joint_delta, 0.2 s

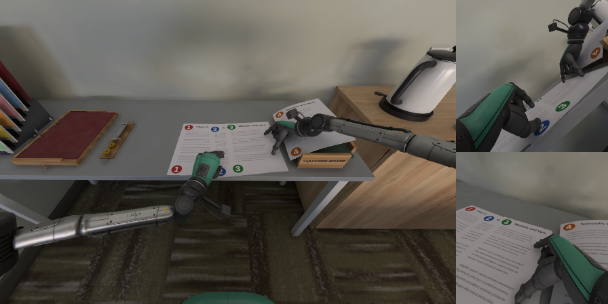R joints 89 43 -101 68 111 -26 14, 669 -171 16, -5 49 -87, 99 10 -1, 71, tips 15 -12 123, 15 105 124, 6 44 75, -10 40 67, -21 39 60. L joints 58 43 -91 108 -48 -52 110, 550 26 27, 70 -27 -66, -62 21 -75, 14, tips 15 -27 124, 15 -68 125, 7 -44 74, -10 -40 66, -22 -39 60. Torso joints 197. Base. Head 0 36. Camera 165 1 484, 69 0 -72, 0 -100 0

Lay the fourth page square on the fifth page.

R490500504490514501486501t500500501i499501499m500500500r500500500l500499499 L502498500498503500497505t499505501i500500500m500500500r500500500l500500500 T499 B500500500
